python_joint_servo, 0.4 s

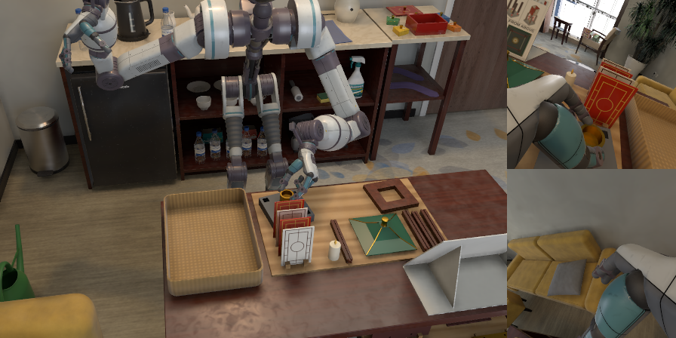R joints 9 59 85 129 71 -108 100, 394 -653 1257, 75 33 -58, 18 -94 -29, 119, tips 21 -14 152, 30 130 154, 6 130 155. L joints 55 25 -36 116 11 -63 94, 764 -16 881, 35 -71 -61, -90 -44 0, 23, tips 22 -31 153, 22 -92 155, 9 -56 78. Torso joints 402. Base. Camera 2075 -375 2015, -78 14 -61, 17 99 1
right.servo_j([0.149, 1.034, 1.487, 2.248, 1.247, -1.891, 1.740])
right.gripper.move(0.119)
right.move_thumb(0.021, -0.014, 0.152)
right.move_index(0.030, 0.130, 0.154)
right.move_middle(0.006, 0.130, 0.155)
left.servo_j([0.967, 0.431, -0.633, 2.027, 0.195, -1.107, 1.635])
left.gripper.move(0.023)
left.move_thumb(0.022, -0.031, 0.153)
left.move_index(0.022, -0.092, 0.155)
left.move_middle(0.009, -0.056, 0.078)
torso.move(0.402)
base.move(0.000, 0.000, 0.000)

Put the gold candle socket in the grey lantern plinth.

left.servo_j([0.964, 0.430, -0.639, 2.025, 0.185, -1.109, 1.631])
left.gripper.move(0.007)
left.move_thumb(0.024, -0.048, 0.149)
left.move_index(0.024, -0.074, 0.152)
